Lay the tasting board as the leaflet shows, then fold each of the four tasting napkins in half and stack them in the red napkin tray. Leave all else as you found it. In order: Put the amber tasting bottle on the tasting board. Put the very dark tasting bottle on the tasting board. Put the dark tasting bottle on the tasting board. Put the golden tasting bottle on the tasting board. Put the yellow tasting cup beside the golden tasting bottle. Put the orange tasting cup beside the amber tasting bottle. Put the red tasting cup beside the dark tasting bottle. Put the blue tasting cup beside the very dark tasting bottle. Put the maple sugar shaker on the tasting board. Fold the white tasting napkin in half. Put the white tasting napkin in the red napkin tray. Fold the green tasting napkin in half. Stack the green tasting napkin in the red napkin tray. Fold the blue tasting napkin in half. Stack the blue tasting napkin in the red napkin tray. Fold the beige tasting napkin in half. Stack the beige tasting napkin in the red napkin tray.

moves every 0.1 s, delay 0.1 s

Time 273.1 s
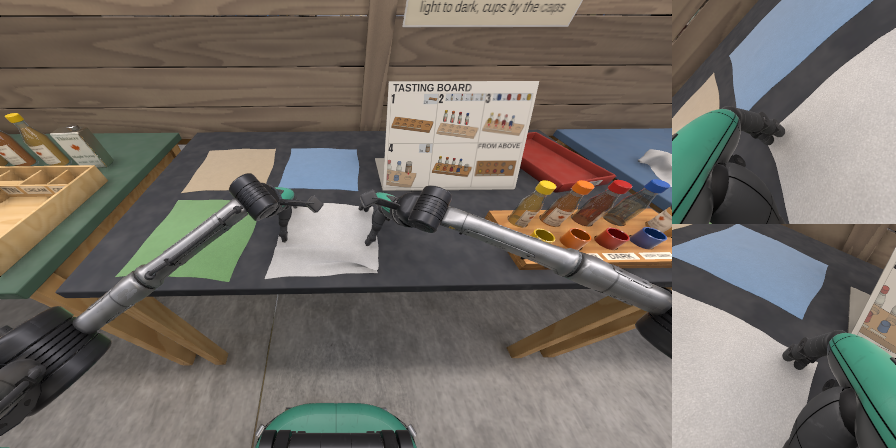C547 R519612353468594509498490599096t516494623i523605624m506606625r490540566l479539560e603568273 L467613356495599509493508401096t516507623i523394624m506393625r490460566l479461560e405584271 E500538

hold
Rt501498500
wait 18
Lt501501500
hold
hold
Rt500500501i500499501
R499498499t499503501i500492501m500495500 L500497499
R499495499t499502501i500493501 L500494499
R499495500t499501500i500497500m500495500 Lt500502500
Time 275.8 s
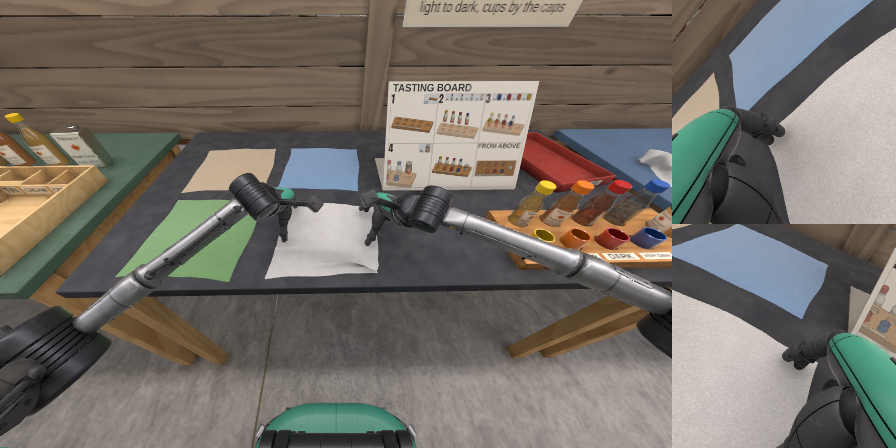C547 R519612353468594509498490599093t516495624i523602625m506605625r490540566l479539560e603568272 L467613356495600509493508401096t516507623i523394624m506393625r490460566l479461560e405584271 E500538

Ri501503498m500495500 Lt499504500
Ri501504498
Ri501504498
Ri500504498 Lt500501500
